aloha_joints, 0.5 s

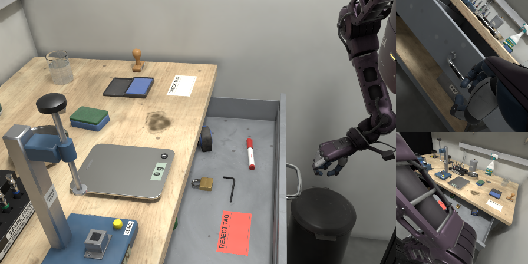R joints 8 53 -113 99 -73 -67 128, 141 -180 67, 25 9 -96, 91 33 26, 6, tips 15 26 90, 15 53 92, 5 36 62, -9 34 55, -18 33 50. Torso joints 854. Camera 310 599 786, 17 -78 -60, -98 -18 -4
[0.142, 0.925, -1.967, 1.723, -1.271, -1.172, 2.234, 0.08, 0.015, 0.026, 0.090, 0.015, 0.053, 0.092, 0.005, 0.036, 0.062, -0.009, 0.034, 0.055, -0.018, 0.033, 0.050, 0.854]

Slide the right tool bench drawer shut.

[0.120, 0.821, -1.941, 1.510, -1.283, -1.130, 2.343, 0.08, 0.015, 0.026, 0.090, 0.015, 0.053, 0.091, 0.005, 0.037, 0.062, -0.009, 0.034, 0.054, -0.017, 0.033, 0.050, 0.854]
